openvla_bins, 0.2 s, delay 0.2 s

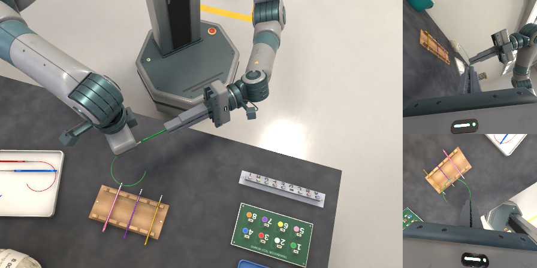R -182 30 799, 0 35 94, -47 -82 31, 2. L -81 -16 827, -88 44 -17, -13 -57 -81, 4. Camera 1775, 0 -35 -94

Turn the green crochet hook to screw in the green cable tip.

128 128 128 128 128 128 0 128 128 128 203 90 142 27
